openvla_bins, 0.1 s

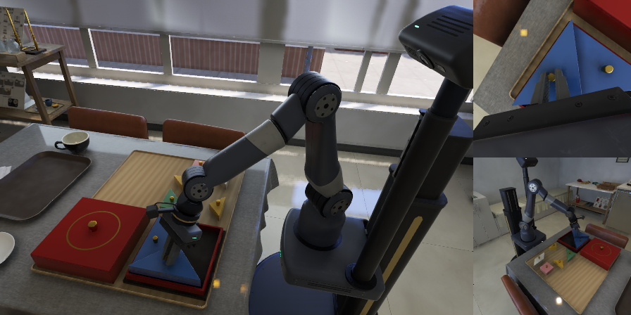R -176 259 760, -37 88 28, -65 -46 60, 13. Base. Camera 1496, 4 -81 -58

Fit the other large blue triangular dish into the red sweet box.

127 131 130 128 128 128 0 128 128 128
